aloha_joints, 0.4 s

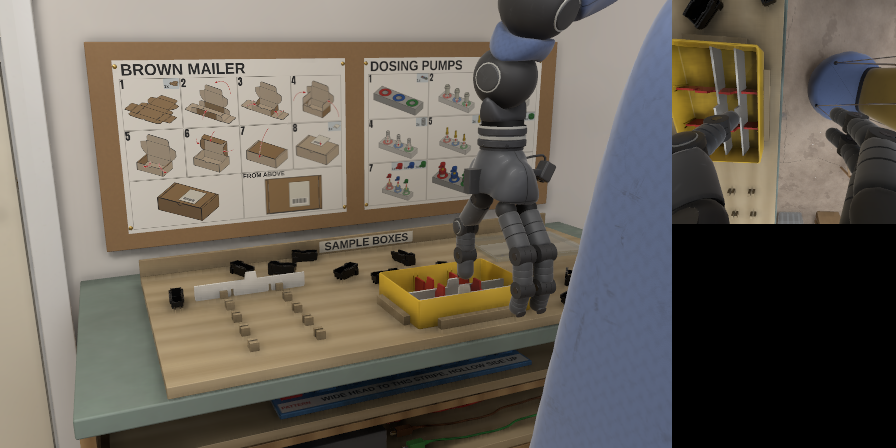R joints 136 30 -116 139 -60 25 20, 491 -90 85, -1 0 -100, -100 7 1, 119, tips 0 -71 177, 15 70 178, -15 70 178. Torso joints 482. Base. Camera -125 426 364, 88 -41 -25, -42 -91 -1
[2.367, 0.524, -2.031, 2.419, -1.040, 0.434, 0.355, 0.78, 0.000, -0.071, 0.177, 0.015, 0.070, 0.178, -0.015, 0.070, 0.178, 0.482, 0.000, 0.000, 0.000]

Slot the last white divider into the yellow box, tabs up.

[2.380, 0.497, -2.027, 2.366, -1.040, 0.471, 0.336, 0.58, 0.000, -0.058, 0.177, 0.015, 0.051, 0.178, -0.015, 0.050, 0.178, 0.482, 0.000, 0.000, 0.000]
